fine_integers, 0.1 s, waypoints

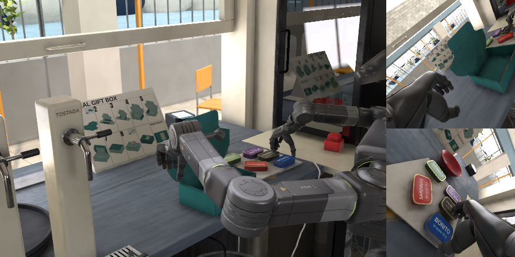R 443 -435 65, -8 -23 -97, 97 -26 -2, 77, tips 15 1 124, 21 93 125, 4 92 125, -13 93 122, -27 92 108. L 550 208 203, 20 -17 -97, -73 63 -26, 41, tips 15 -18 124, 21 -75 125, 4 -75 125, -13 -75 122, -28 -78 109. Base. Camera -116 1232 729, 48 -82 -31, -86 -50 -2
44329,-43467,6470,23709,18233,-3026,7663,1480,79,12442,2114,9266,12544,355,9218,12515,-1278,9274,12180,-2712,9183,10822,55043,20776,20295,-12502,27386,-3624,4133,1492,-1841,12432,2086,-7467,12511,370,-7480,12544,-1293,-7539,12179,-2785,-7751,10928,0,0,0

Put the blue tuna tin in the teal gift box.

43943,-43403,5342,23711,18235,-3031,7637,1485,87,12444,2110,9234,12536,357,9235,12516,-1276,9291,12179,-2763,9432,10716,55078,20766,20272,-12442,27423,-3551,4089,1505,-1887,12363,2082,-7462,12513,367,-7475,12548,-1291,-7558,12182,-2778,-7770,10927,-55,-7,-3
